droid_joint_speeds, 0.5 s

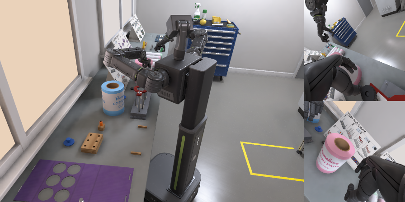R joints -30 108 20 79 138 -58 -56, 504 -480 1046, 0 0 -100, 77 64 0, 20, tips 14 16 91, 14 61 91, 5 36 62, -9 33 56, -18 33 50. L joints 101 5 -101 98 91 -43 14, 410 -175 999, 0 0 -100, -17 99 0, 39, tips 10 -17 104, 20 -68 105, 5 -68 105, -9 -34 55, -18 -33 50. Torso joints 719. Base. Camera -514 1070 1735, 48 -69 -55, -80 -59 5

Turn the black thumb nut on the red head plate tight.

[-0.03, 0.02, 0.01, -0.01, 0.02, 0.01, -0.01, 0.75, 0.000, 0.000, 0.000, 0.000, 0.000, 0.000, 0.000, 0.000, 0.000, 0.000, 0.000, 0.000, 0.000, 0.000, 0.000, 0.04, 0.05, -0.03, 0.16, -0.09, 0.03, 0.16, 0.43, -0.015, 0.011, 0.001, 0.000, 0.000, 0.000, 0.000, 0.000, 0.000, 0.000, 0.000, 0.000, 0.000, 0.000, 0.000, 0.000, 0.000, 0.000, 0.000]
